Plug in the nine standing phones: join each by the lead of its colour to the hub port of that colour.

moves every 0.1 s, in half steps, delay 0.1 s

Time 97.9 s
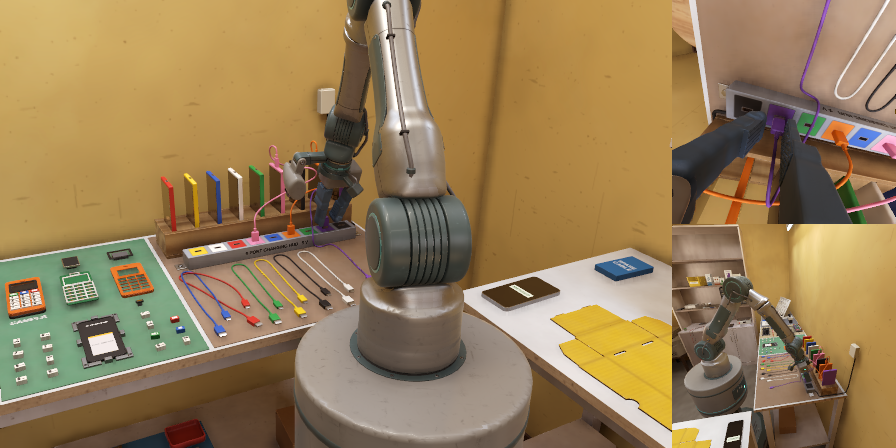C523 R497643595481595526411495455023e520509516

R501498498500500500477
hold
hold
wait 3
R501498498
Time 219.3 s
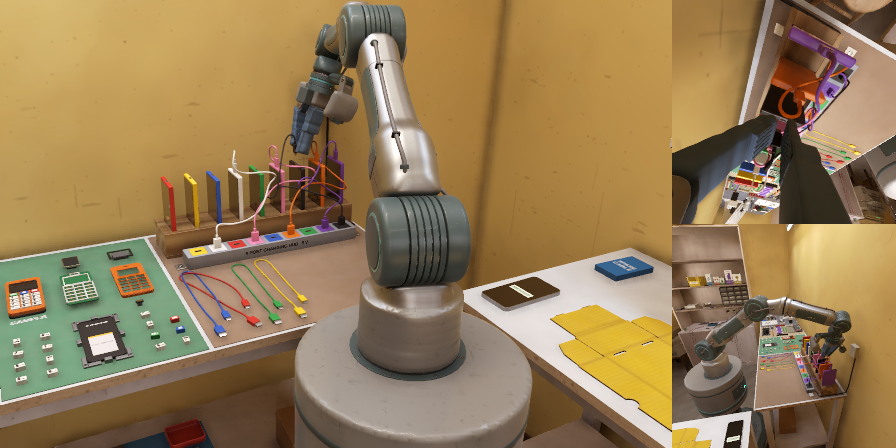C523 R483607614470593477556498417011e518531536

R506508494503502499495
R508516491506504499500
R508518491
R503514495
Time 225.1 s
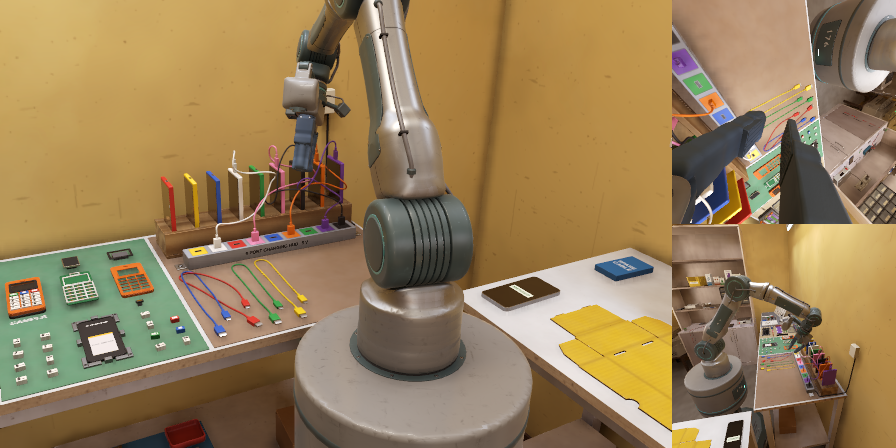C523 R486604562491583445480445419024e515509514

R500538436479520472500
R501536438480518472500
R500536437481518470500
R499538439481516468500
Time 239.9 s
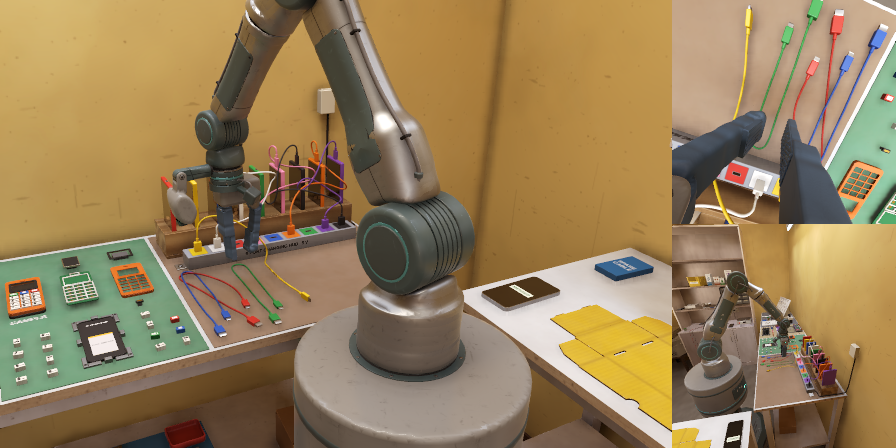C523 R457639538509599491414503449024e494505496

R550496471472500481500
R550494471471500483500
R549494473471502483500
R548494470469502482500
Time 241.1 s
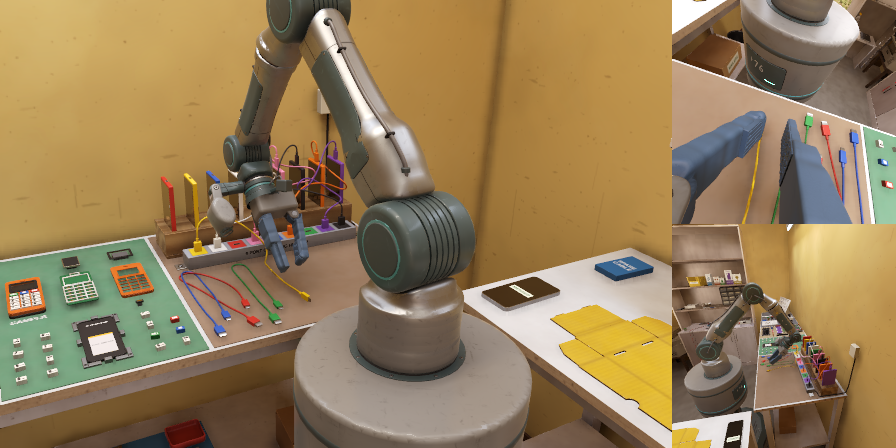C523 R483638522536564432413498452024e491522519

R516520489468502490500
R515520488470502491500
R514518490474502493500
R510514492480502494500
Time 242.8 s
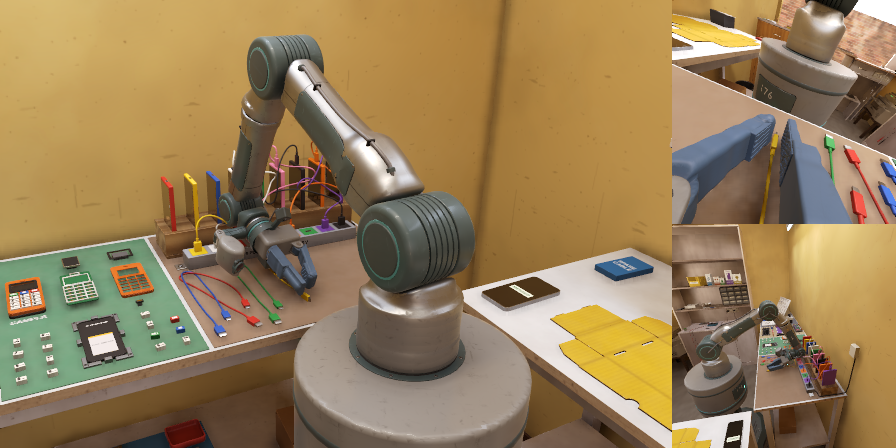C523 R491647522556533424420497440013e481545531

R501512499
hold
hold
R501498499
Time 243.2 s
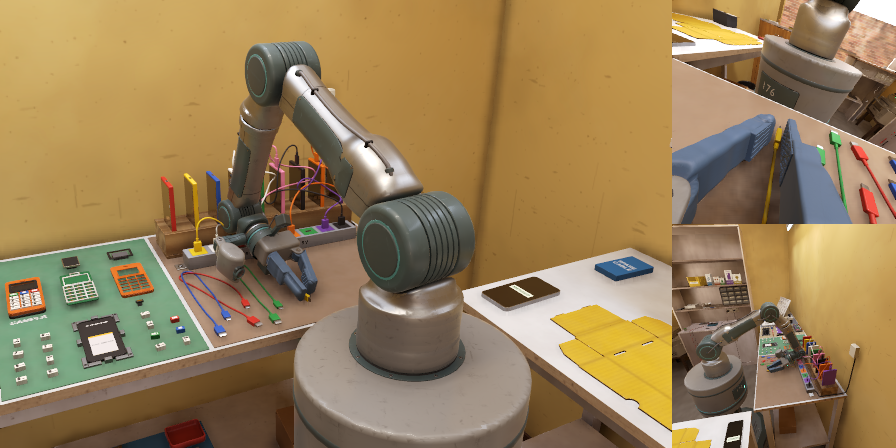C523 R491650522556532424420497440013e481547531

hold
hold
hold
R503498497500500500487
hold
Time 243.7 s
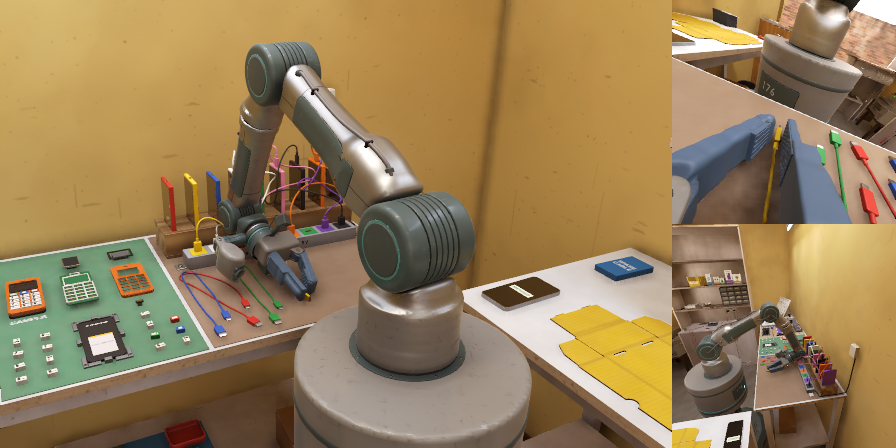C523 R491650522556533424420497440013e481547531

hold
hold
hold
hold
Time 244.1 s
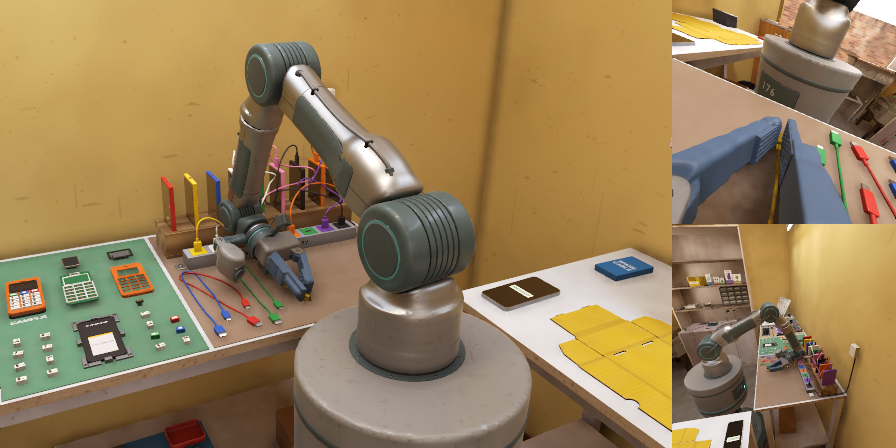C523 R491650522556532424420497440005e481547531

R501492499
R501484499501500501500
R497470503504500504500
R493462507509500505500
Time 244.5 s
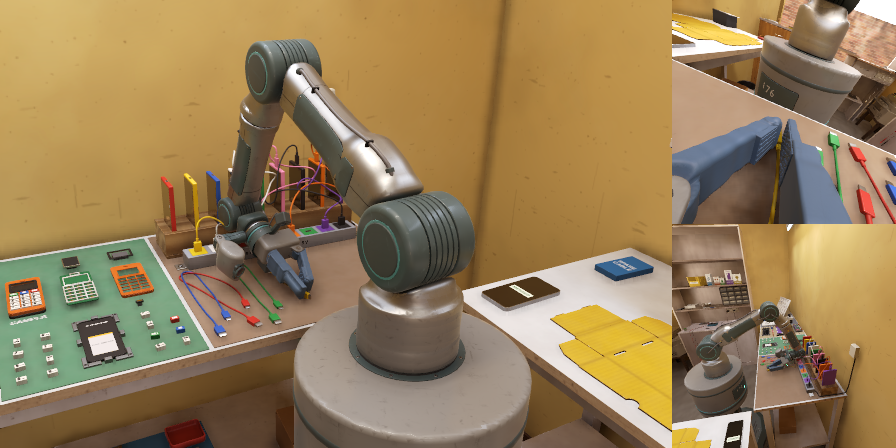C523 R490647522556534424420497440005e481544530

R484456518517502511500
R476458527524502516500
R467458535532502522500
R465458539533502522500
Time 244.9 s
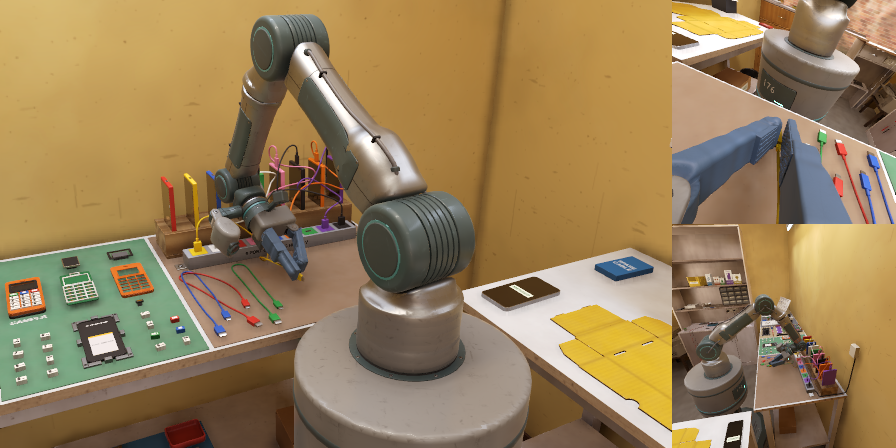C523 R485639527551551430420498440005e485531524

R463458540535504523500
R464458540534504522500
R463458539533504523500
R462456542533504522500
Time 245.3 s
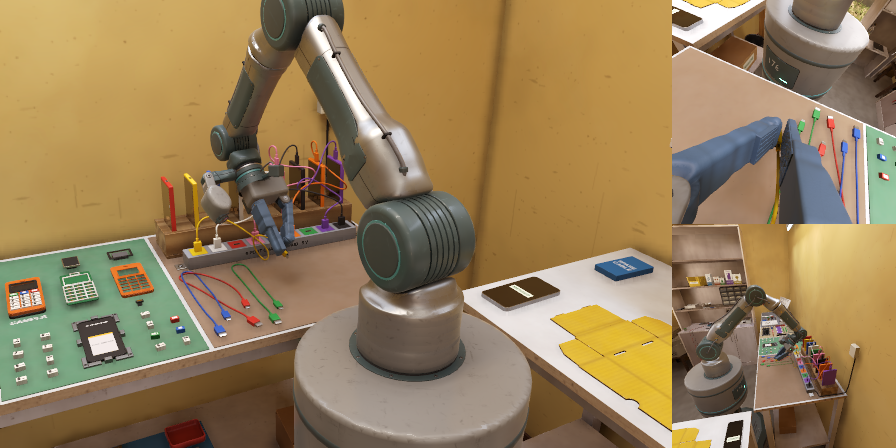C523 R477631536540573444419499442005e491519515

R462456542532504523500
R464456541531504522500
R463456540530504521500
R462456542530504520500
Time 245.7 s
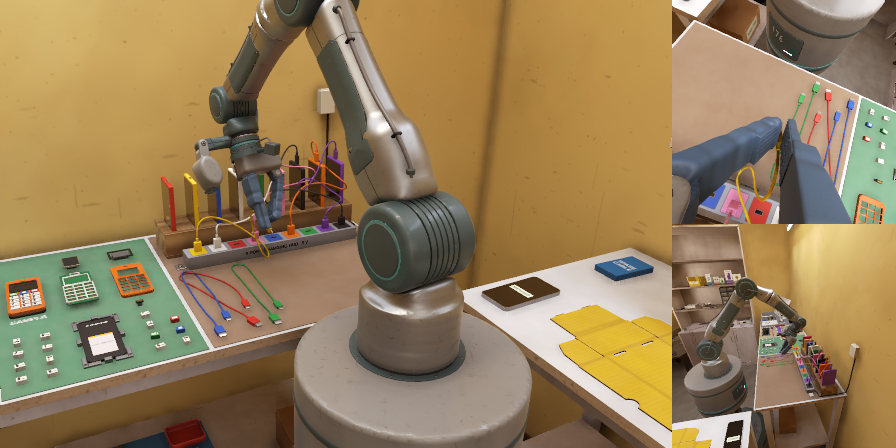C523 R469623544526588461417500444005e496510506

R458456544530504523500
R454456547530504523500
R445456550532504524500
R438456555532504524500
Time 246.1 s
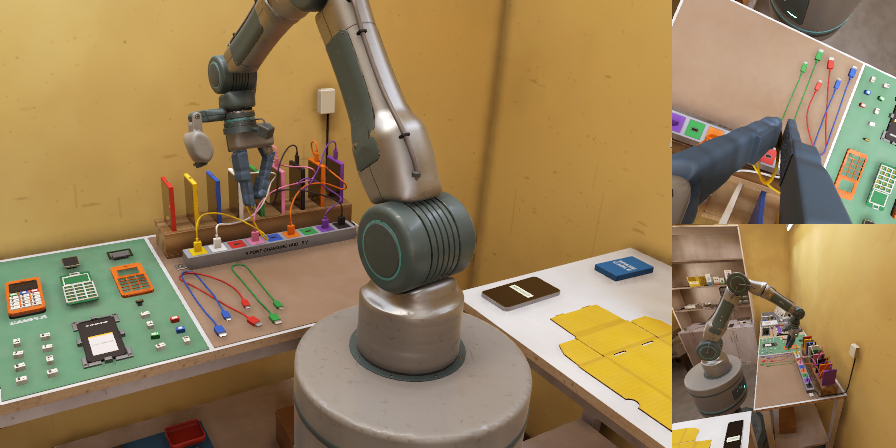C523 R460614554511597480416498446005e500504499

R433456557531504525500
R432456559531504526500
R431456561531504526500
R431456558531504526500
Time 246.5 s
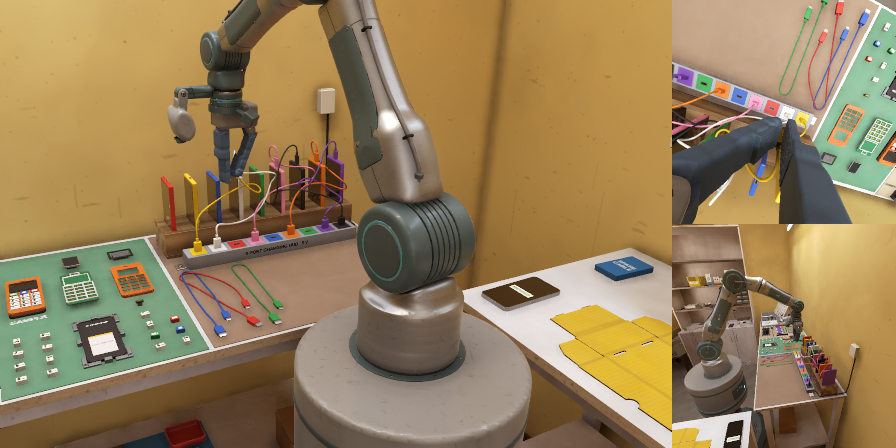C523 R445606566494600501415495448005e501502496

R433462556528504524500
R437470551523504523500
R446492545518504517500
R456508537513504514500
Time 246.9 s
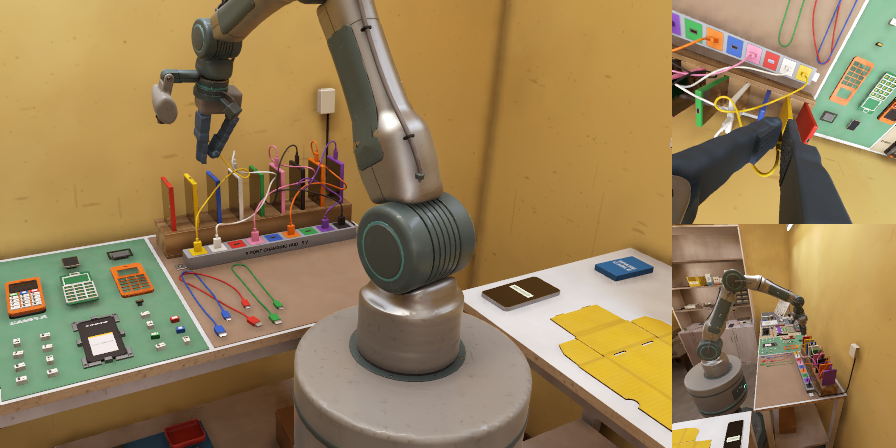C523 R432600577480596517414491450005e499502496

R465522531510502510500
R470524525507502508500
R480518516506502506500
R488512510
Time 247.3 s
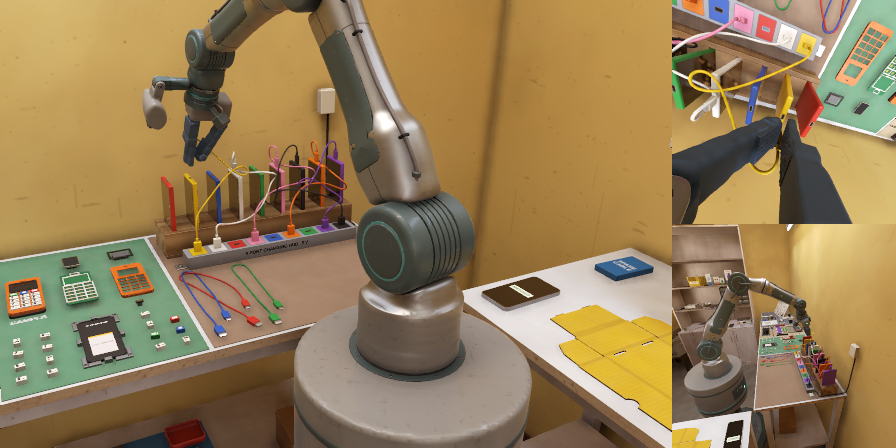C523 R426605583475594522414489451005e496506500

R496504503
hold
hold
hold
R504502493499500502500
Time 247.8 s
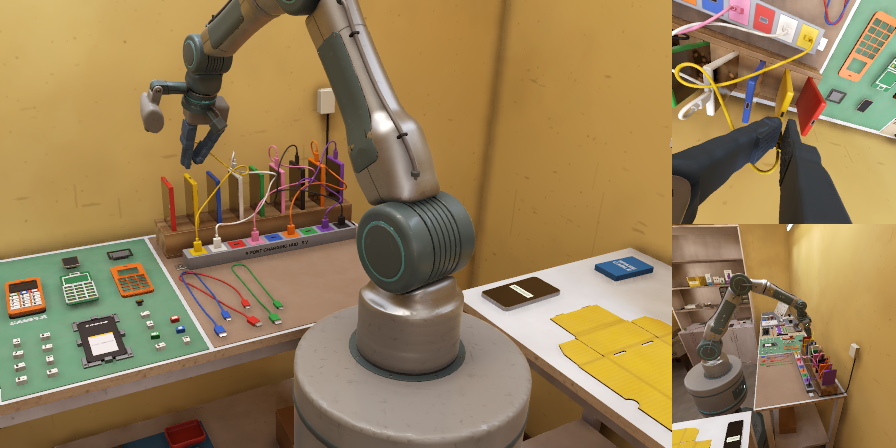C523 R425606584474594523414489451005e495506500

R504506488
R503508486498502504500
R502508488
R503512490
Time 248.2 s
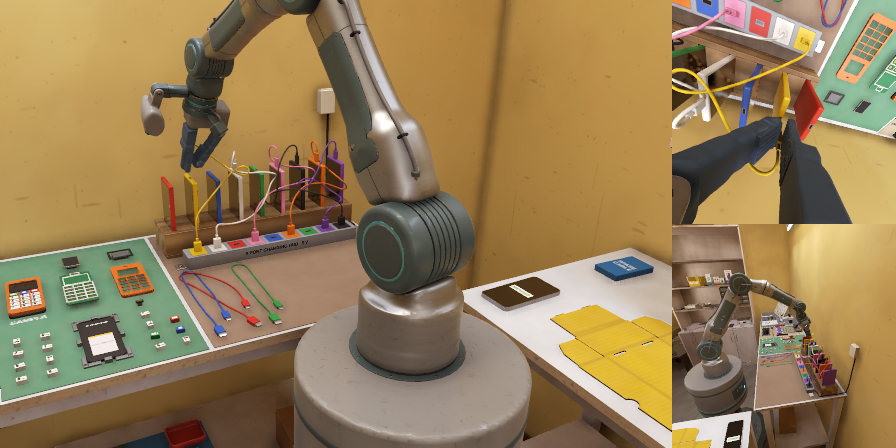C523 R425608581473594522413487452005e496506500

R503512495
R504510497
R503508499
R503508499
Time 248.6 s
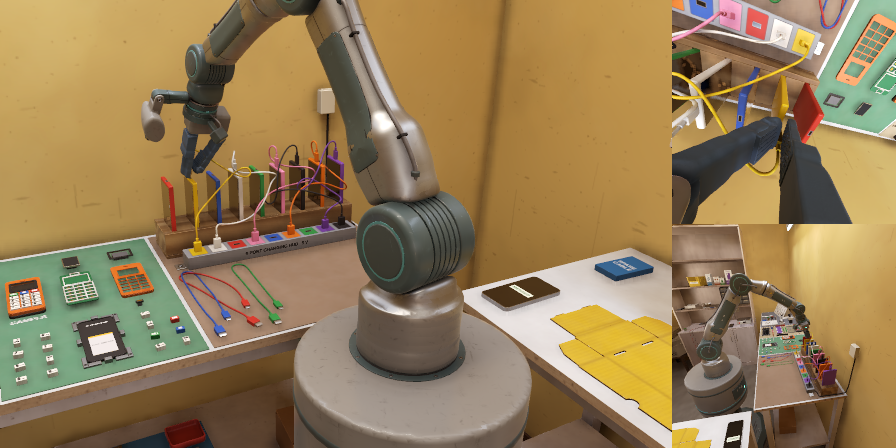C523 R425611581473594522413486452005e495506500

R501506498
hold
hold
R504502497
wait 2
R502506496
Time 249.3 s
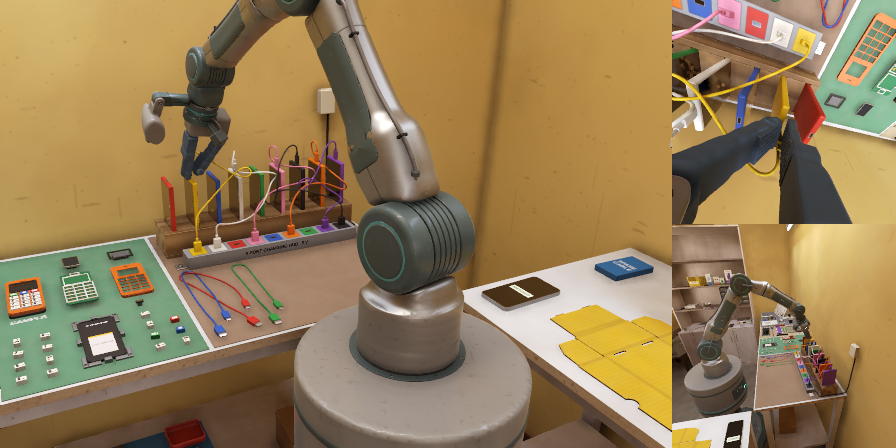C523 R425612581473594523413487452005e495507501

R502510496
R504516497
R504520497
R504518497
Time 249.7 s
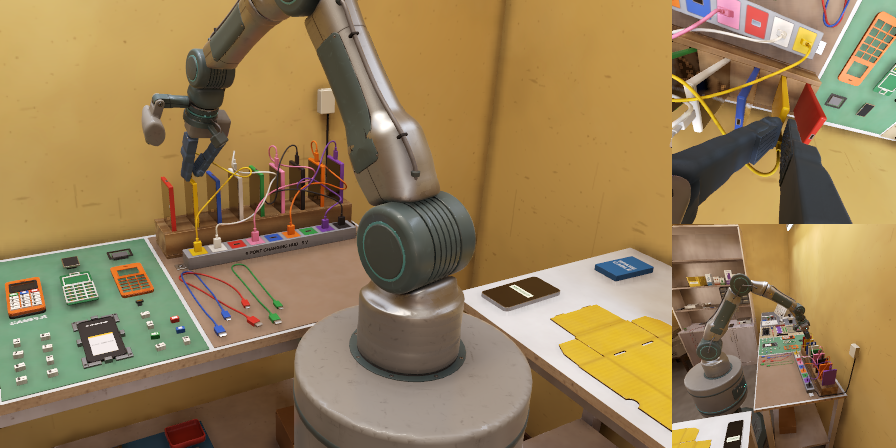C523 R425613581473593523413486452005e495507501

hold
R502506496
R502498496
R502496496
hold
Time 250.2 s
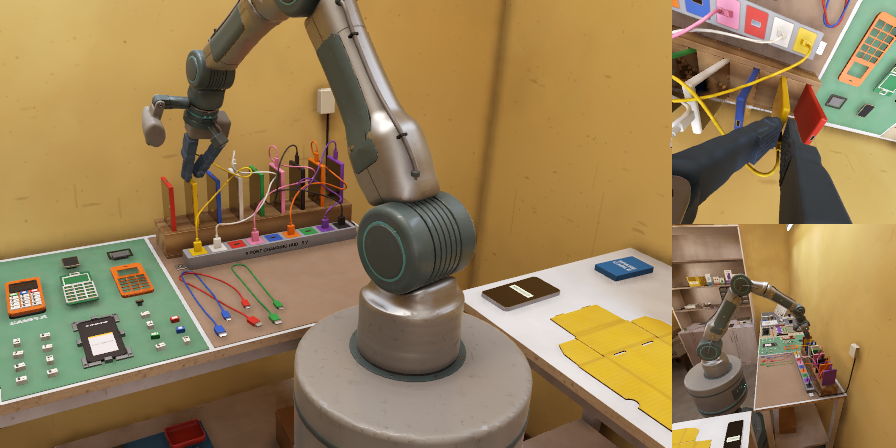C523 R425613581473594522413487452005e495507501

hold
hold
R504496497500500500518
hold
hold
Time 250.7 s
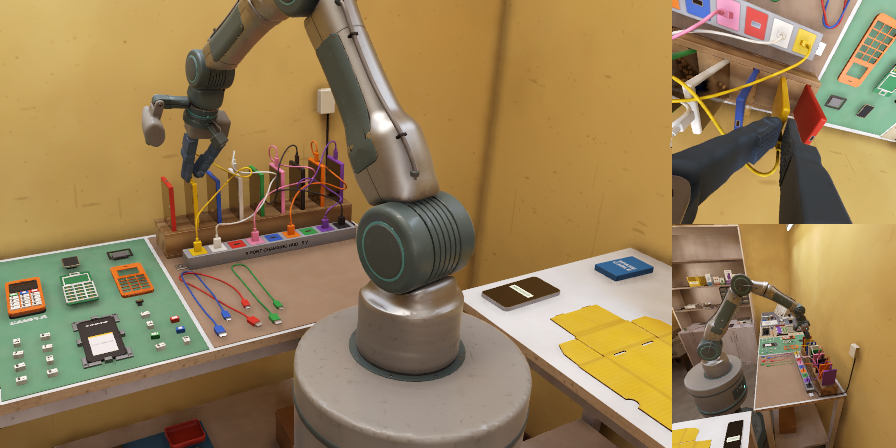C523 R425613581473594522413487452022e495507501

hold
R502494496
R504484493
R505470489
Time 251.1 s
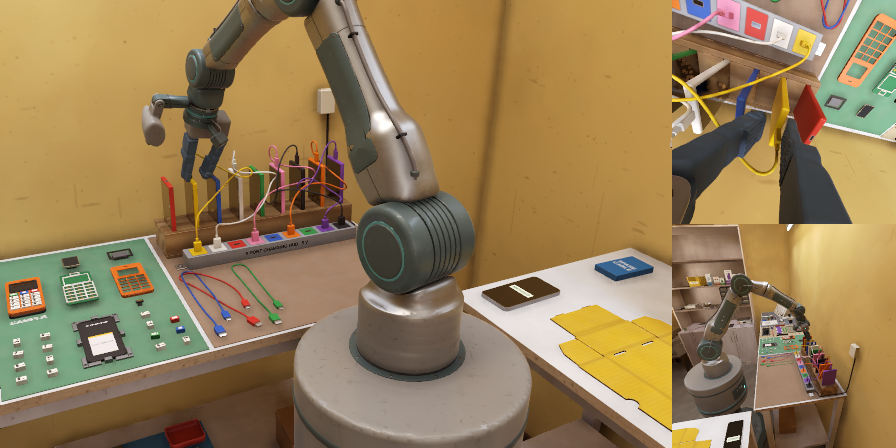C523 R425612581473594522413487452024e495506500

R507460486
R508460484
R506474488
R503488495
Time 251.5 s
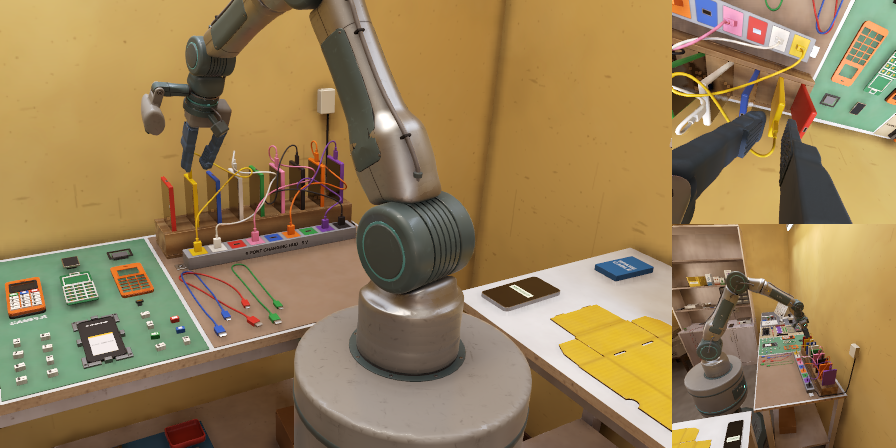C523 R426605578473594522413487452024e498503497

hold
hold
hold
R501502503501502498492
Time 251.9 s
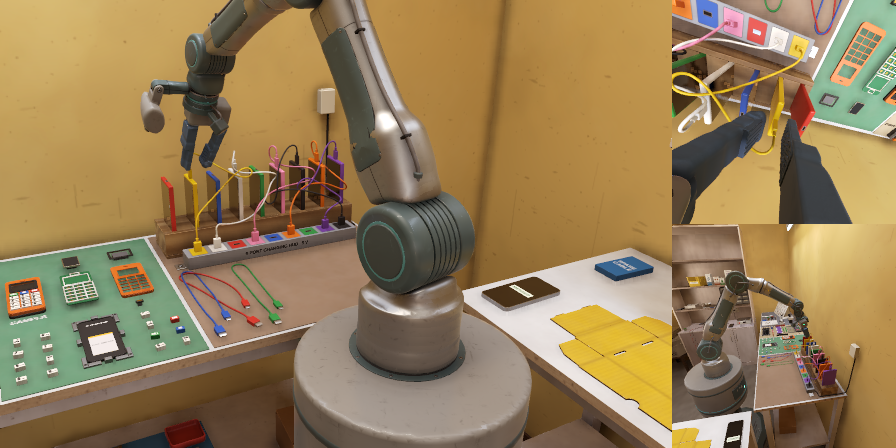C523 R426605578473594522413487452024e498504497

R497510510502502496500
R494516513500504496500
R496518513500504496500
R498520513500504496500
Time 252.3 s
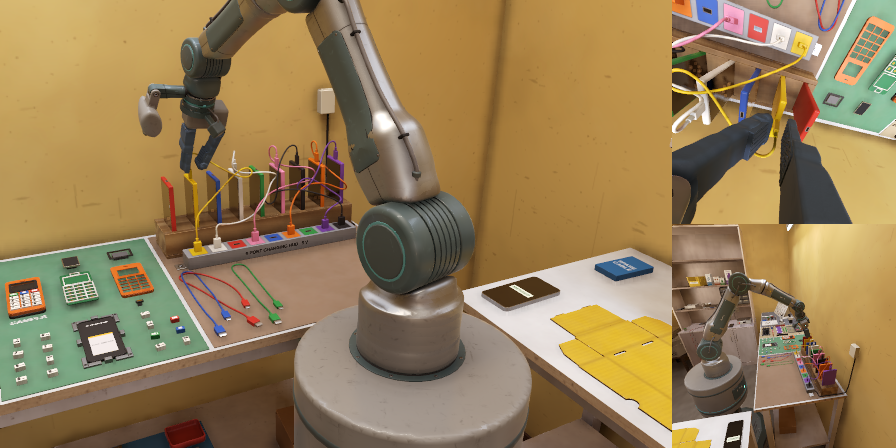C523 R425609581476594523412489454016e495506499

R501520512500502496500
R501514507
R501502503501502498500
hold
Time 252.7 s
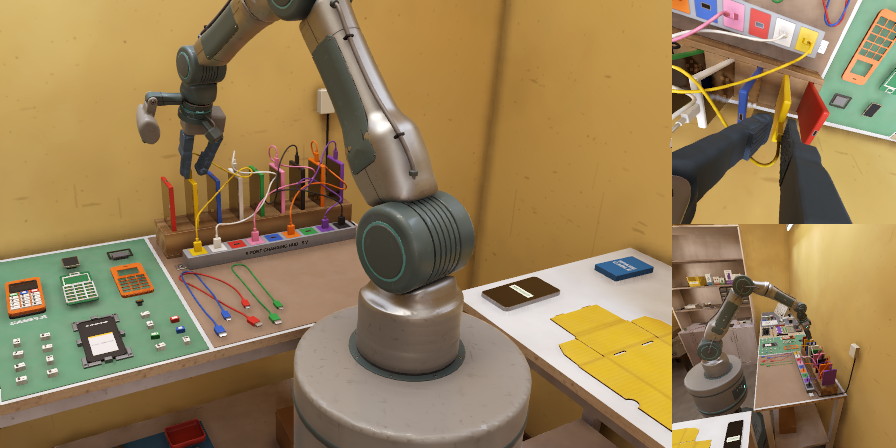C523 R425612583479595523411491455016e493508502

hold
hold
R501498498500498500484
hold
hold
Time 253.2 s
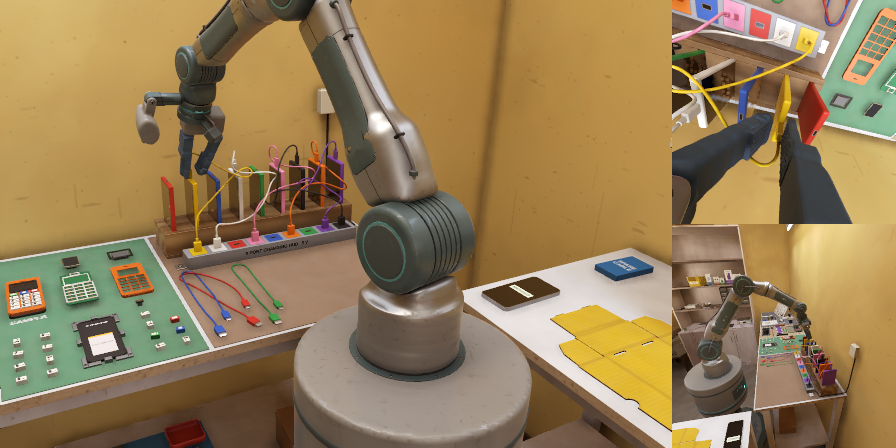C523 R424612583479595523411492455013e492508502

hold
R504496497
hold
R504500497498502499500
R503504499491502496500
